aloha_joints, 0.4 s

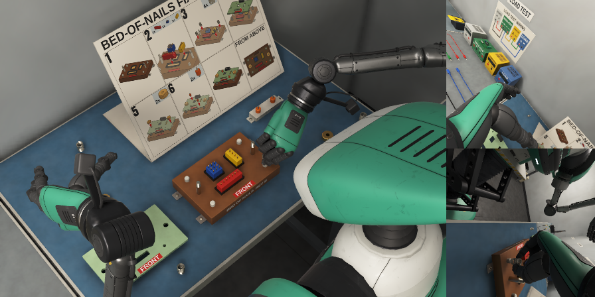R joints 95 79 -95 126 125 -51 -100, 394 -145 63, 42 29 -86, -52 86 4, 4, tips 15 32 124, 16 57 126, 7 45 63, -10 43 56, -22 42 51. L joints 55 32 9 135 44 -115 105, 466 246 359, 63 -67 -40, -64 -73 23, 96, tips 15 12 123, 21 -106 124, 4 -106 125, -13 -107 122, -28 -104 102. Torso joints 236. Camera -102 498 1156, 42 -43 -80, -73 -68 -1
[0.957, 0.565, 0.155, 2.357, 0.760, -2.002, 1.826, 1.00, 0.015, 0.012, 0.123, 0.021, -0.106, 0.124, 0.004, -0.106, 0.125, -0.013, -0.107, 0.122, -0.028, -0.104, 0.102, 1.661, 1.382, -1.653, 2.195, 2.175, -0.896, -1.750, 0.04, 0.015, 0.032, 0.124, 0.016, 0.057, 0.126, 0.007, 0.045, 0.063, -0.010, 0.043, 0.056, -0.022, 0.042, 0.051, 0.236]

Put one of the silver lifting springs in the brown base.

[0.957, 0.564, 0.155, 2.356, 0.760, -2.002, 1.826, 1.00, 0.015, 0.012, 0.123, 0.021, -0.106, 0.124, 0.004, -0.106, 0.125, -0.013, -0.107, 0.122, -0.028, -0.104, 0.102, 1.644, 1.377, -1.659, 2.191, 2.170, -0.881, -1.762, 0.00, 0.017, 0.043, 0.121, 0.018, 0.045, 0.121, 0.007, 0.045, 0.062, -0.011, 0.042, 0.056, -0.022, 0.042, 0.051, 0.236]
